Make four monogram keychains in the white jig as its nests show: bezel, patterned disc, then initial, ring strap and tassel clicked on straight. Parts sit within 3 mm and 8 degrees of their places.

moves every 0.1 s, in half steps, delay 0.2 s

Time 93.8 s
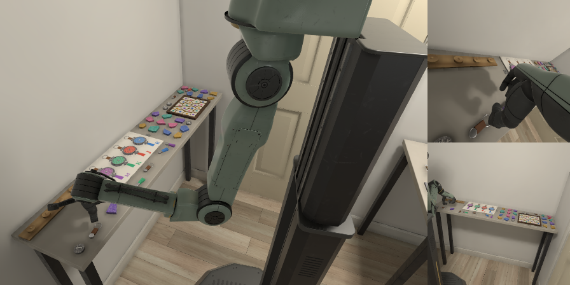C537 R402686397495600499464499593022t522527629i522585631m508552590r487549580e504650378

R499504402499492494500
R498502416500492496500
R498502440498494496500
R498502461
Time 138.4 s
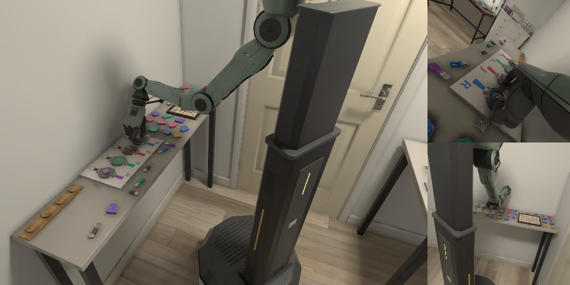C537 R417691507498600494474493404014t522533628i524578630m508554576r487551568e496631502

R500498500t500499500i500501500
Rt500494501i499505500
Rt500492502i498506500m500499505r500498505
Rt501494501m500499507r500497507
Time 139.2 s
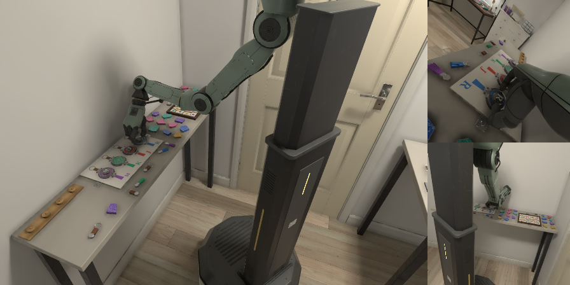C537 R417690507498600494474493404024t522525629i523584630m508553582r487549573e496631501

hold
hold
R500486500
R502474504500504500500
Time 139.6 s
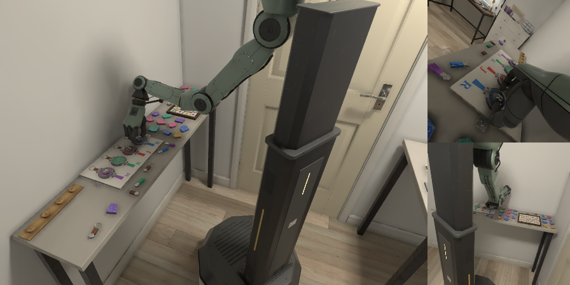C537 R417690507498600494474493404022t522527629i523585630m508552589r487548579e496631501

R506468519500516500500
R512470536500532500500
R517482549500544500500
R519494557500552500500
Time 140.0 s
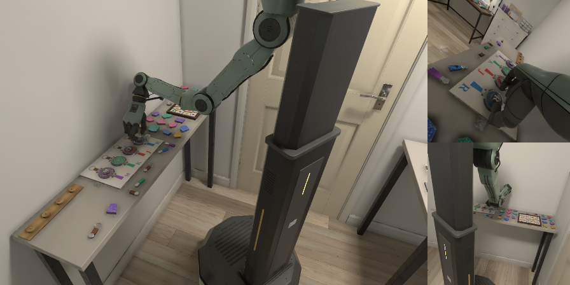C537 R417686509498600494469494405022t522528629i523585630m508552589r487548579e498632502

R519502559500554500500
R518504560500554500500
R518504560500554500500
R518504560502554499500
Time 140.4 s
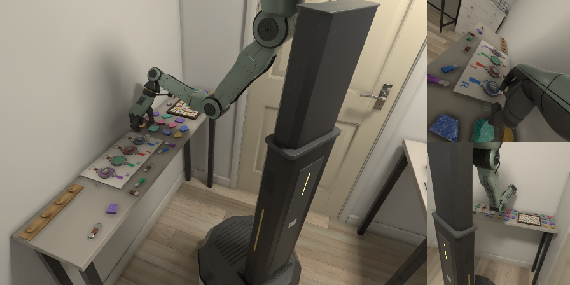C537 R421683521496600495437494423022t522527629i523585630m508552589r487548579e508638502

R519504559502554499500
R519504559502554499500
R518504560502554499500
R518502560502552499500
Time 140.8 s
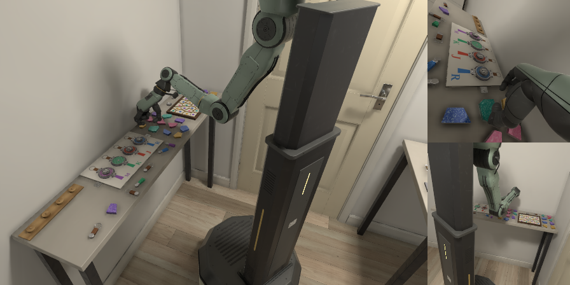C537 R424684535495600497411494455022t522527629i523585630m508552589r487548579e517642500

R518504560502554499500
R518504560502554499500
R518504560502554499500
R518502560502554499500
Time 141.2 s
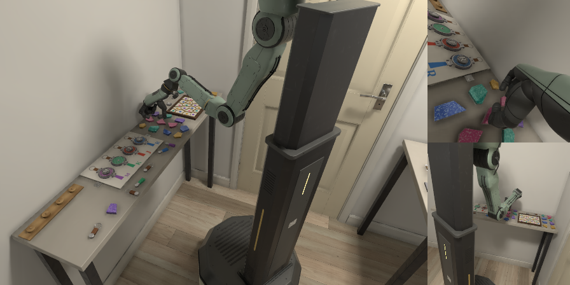C537 R428684548495600499400495495022t522527629i523585630m508552589r487548579e523645498

R518504560502554499500
R518504560504554498500
R516502561503554497500
R515502559501554497500
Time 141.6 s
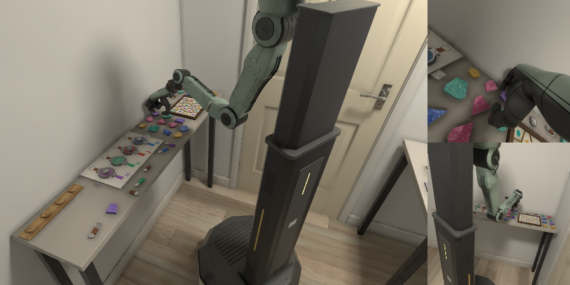C537 R432685562495600500407495535022t522527629i523585630m508552589r487548579e526646496

R515502559502554499500
R518504560502554499500
R518504560501554497500
R516504561501554497500
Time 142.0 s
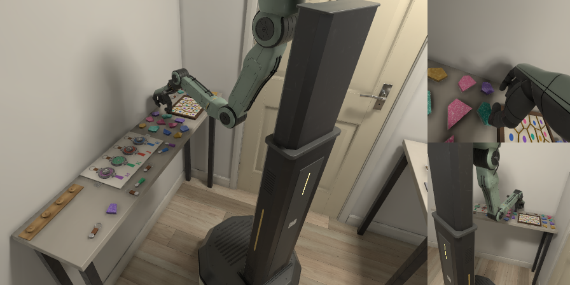C537 R436686575496600502429496570022t522527629i523585630m508552589r487548579e524645497

R515504559501554497500
R515502559501552497500
R513502555501548497500
R512502547501542497500
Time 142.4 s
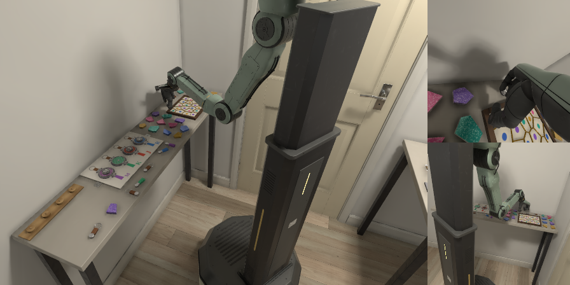C537 R440686588498600503463497593022t522527629i523585630m508552589r487548579e519642502

R510500533501530497500
R506500519501520497500
R502500510502510499500
hold
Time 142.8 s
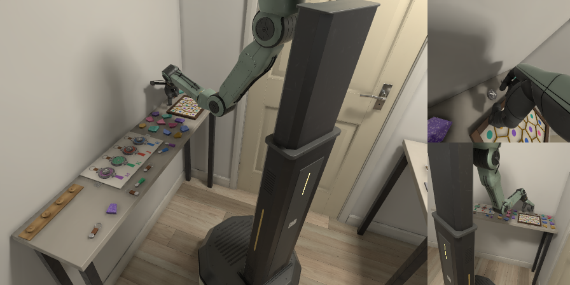C537 R443687599499600503493497600022t522527629i523585630m508552589r487548579e512637508

hold
hold
hold
R495506502
R490512507
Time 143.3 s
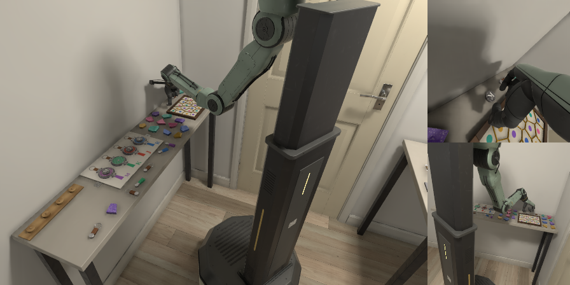C537 R443687600500600504497496600022t522527629i523585630m508552589r487548579e511637509

R485522511
R483528512
R490528507
R496520502
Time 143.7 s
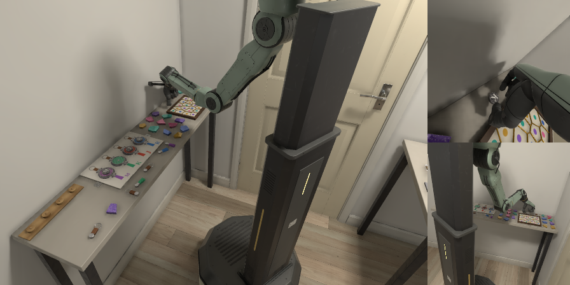C537 R441691602500600504497496600022t522527629i523585630m508552589r487548579e509635510

R500510500
hold
hold
Rt500502500i500498500
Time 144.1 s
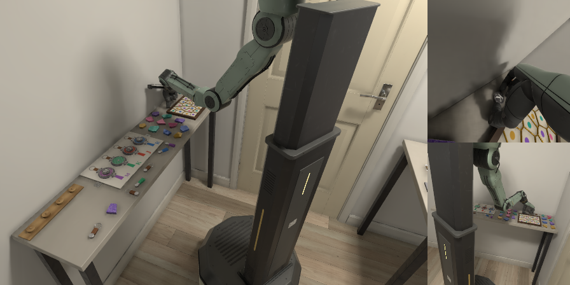C537 R440694602500600504497496600022t522527629i523585630m508552589r487548579e508634511

Rt500505500i500495500
hold
Ri501495500
Rt500502500i501495500
Ri501495500
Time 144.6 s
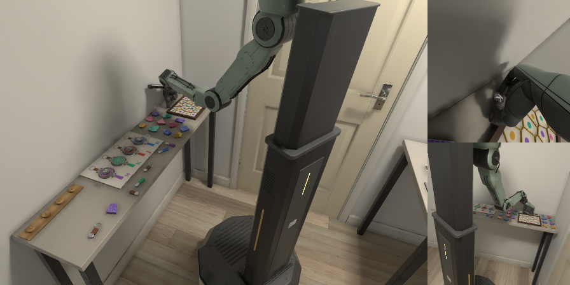C537 R440694602500600504497496600016t522532629i523581630m508552589r487548579e508634511

Rt500499500i499500500
Rt500502499i500498499m500500499r500500499
Rm500500497r500501497
Rt501503499i501496499m500500496r500500497
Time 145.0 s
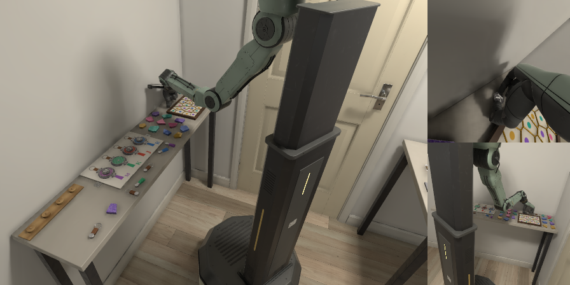C537 R440694602500600504497496600014t522532629i523578631m508552589r487548579e508634511

Ri501495499m500500496r500500497
Rt500504498i501494498m500500497r500501497
Ri501493498m500500497r500501497
Rt500505498i501493497m500500497r500501497
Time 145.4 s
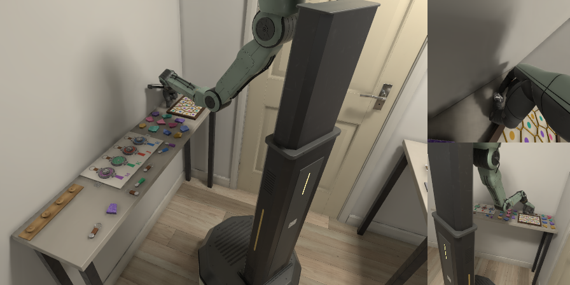C537 R440694602500600504497496600013t523533629i524578631m508553585r487548576e508634511

Rm500500496r500501497
R500500500t500504498i501494498m500500496r500501497
R500488500m500500496r500501497
R499472498m500501497r500501497
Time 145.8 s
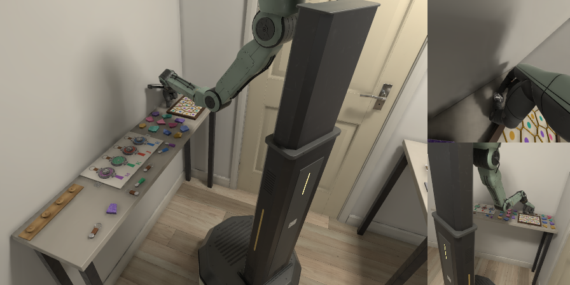C537 R440694602500600504497496600013t523533629i523578631m508553580r487550572e508634511

R495452485500490500500m500501498
R489444465499478498500r500501498
R484460444499464498500
R478484425500450500500t500505498i501493497
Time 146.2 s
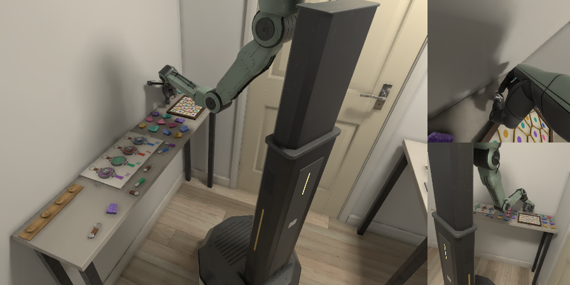C537 R439686600500600504492496600013t523533629i524578631m508554577r487551568e509635510

R476498416500444500500t500506497i501492496m500500499
R476502415498444501500t500507497i501491496
R476502415497446499500t500508497i501490496
R474502415500444500500t500509496i502489495
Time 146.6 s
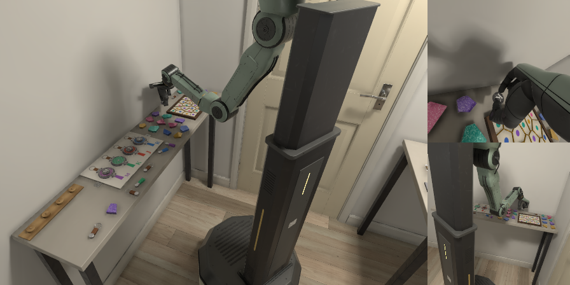C537 R435683584499600504457496590013t523533629i523578631m508554576r487552567e516641502

R474502415498444501500
R476502416498444501500
R476502416498444501500
R474500415498444501500
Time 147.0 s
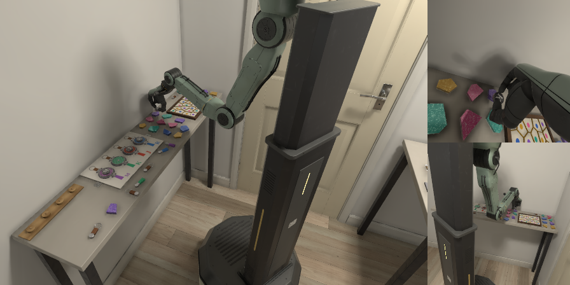C537 R429683565498600503424497565013t522533629i523577631m508554576r487552567e522645495

R474500415498446501500
R475502417497446499500
R474502415497444499500
R474502415498444501500
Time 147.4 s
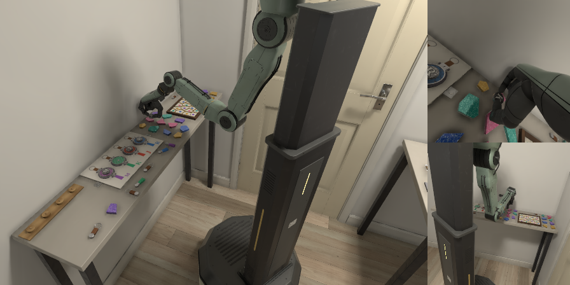C537 R424683547497600503404496529013t522533629i523577631m508554576r487552567e524646492

R474502415498444501500
R475500417498444501500
R475500417498444501500
R476502415497444499500
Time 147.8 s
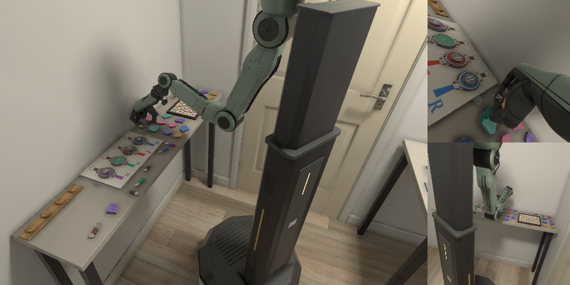C537 R419683528497600502401497487013t522533629i523577631m508554576r487552567e521646491

R476500415497444499500
R474500415498446501500
R474500415498446501500
R476502415500444500500
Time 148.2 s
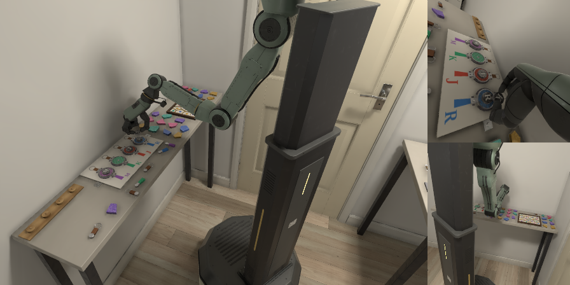C537 R413683510496600500415497447013t522533629i523577631m508554576r487552567e515643491

R474500415500444500500
R474500415497446499500
R474500415497446499500
R475500419498446501500
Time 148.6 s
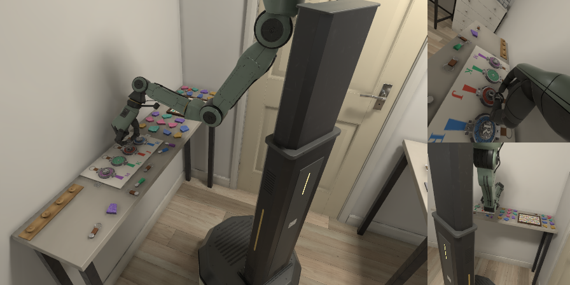C537 R408683491496600499444497417013t522533629i523577631m508554576r487552567e504639490

R478504425498450501500
R481512436500458500500
R487522460500474500500
R495524485498490501500
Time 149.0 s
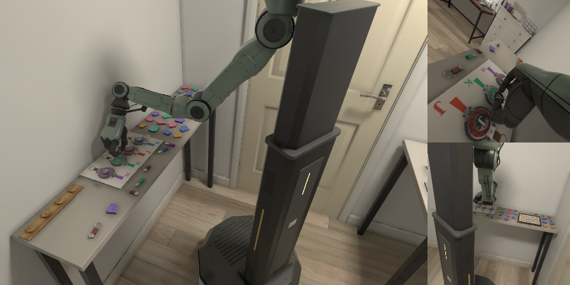C537 R403684474497600497480497402013t522533629i523577631m508554576r487552567e491631487

R501516497
Rt500507497i502490496
Rt500504498i501493497
Rt500503498i501494497
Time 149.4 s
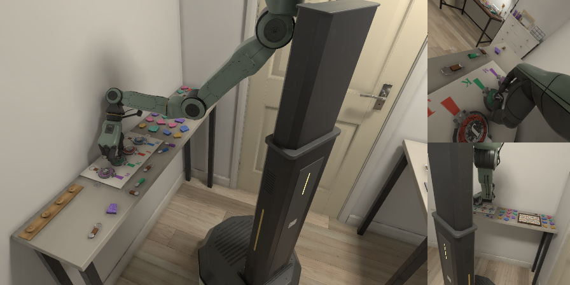C537 R402688470497600497488496401013t522533629i523577631m508554576r487552567e486628486

hold
hold
R500504500500502500500t499505498i501493497m500500501r500499501
R502508499t500509496i502489495m500500502
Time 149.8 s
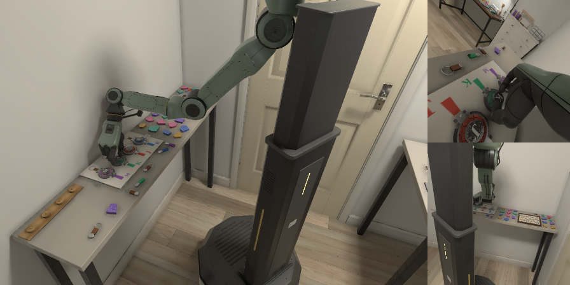C537 R402688470497600497488496401013t522533629i523577631m508554576r487552567e486628486

R502510499500502500500t501513494i503485493m500500501
R500510500
R500514500t501514494i503484493m500500499r500501499
R504522500t501517493i503481491
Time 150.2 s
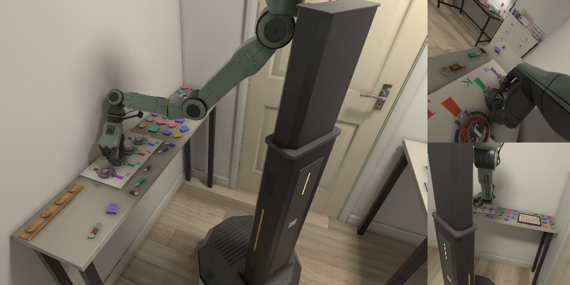C537 R402690470497600497486496401013t522533629i524577631m508554577r487551568e487628486

R504530500t501520491i503479489
R506538499t503523489i504476487
R506538499t503526488i505474486
Rt504529486i506471484
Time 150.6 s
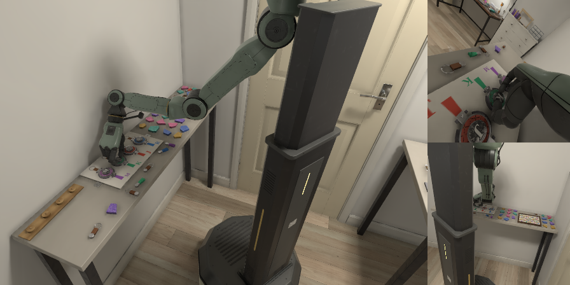C537 R402690470496600496486496401013t522533628i523578630m508554576r487552567e486628486

Rt504530485i506470483
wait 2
R506536499
Rt503527487i505473485
R504526498t501513496i502486495
R502514499t501500500i500499500
R499508498t501499500i501500500
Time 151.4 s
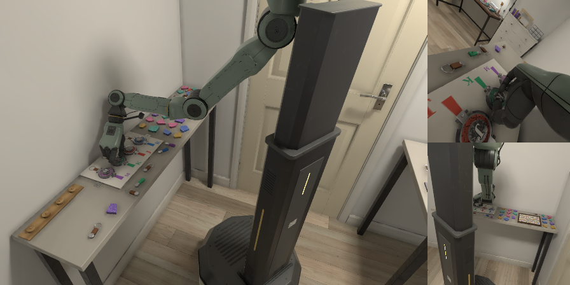C537 R402691470496600496486496401013t522533628i523578630m508554576r487552567e487628486

R499504498t500500499
R501500497t500499500
Rt500499500i500502500
Rt500495500i499506500
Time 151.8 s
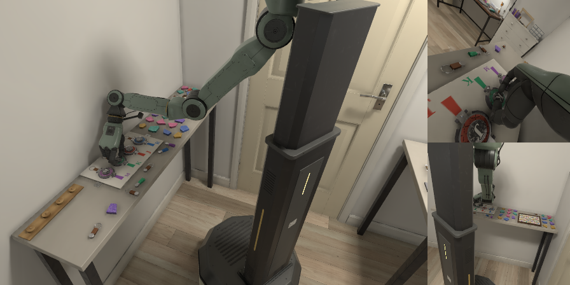C537 R402691470497600497486496401014t522533628i524578630m508554576r487552567e487629486

Rt500493500i499507500m500499505r500498505
Rt500495501i499505501m500498508r500499506
Rt500499501i499502500m500498509r500499506
Rm500500507r500499506
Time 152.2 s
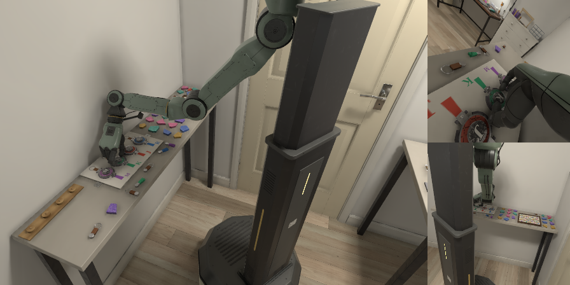C537 R402691470497600497486496401022t522527628i524584630m508553579r487551570e487629486

Rm500501505r500498505
Rr500498505
hold
hold
